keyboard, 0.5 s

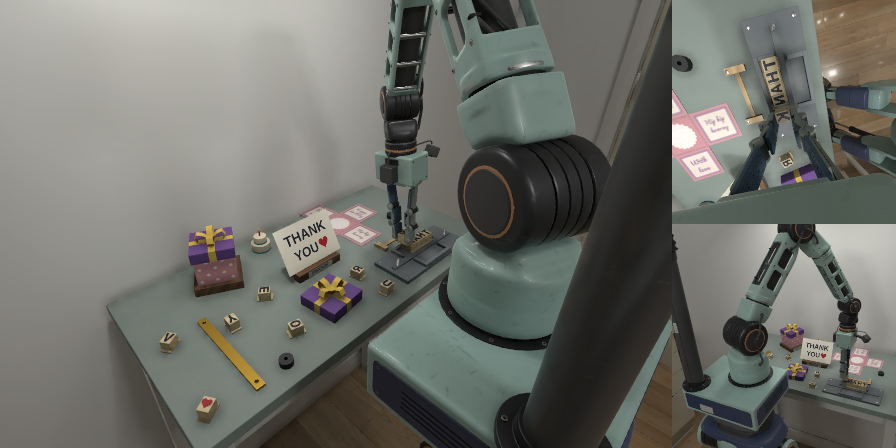R 138 465 745, 7 99 -8, 68 -11 -73, 23. Base. Camera 1358, -1 51 86, 100 3 0

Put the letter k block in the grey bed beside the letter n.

> d1 f17 s1 x23
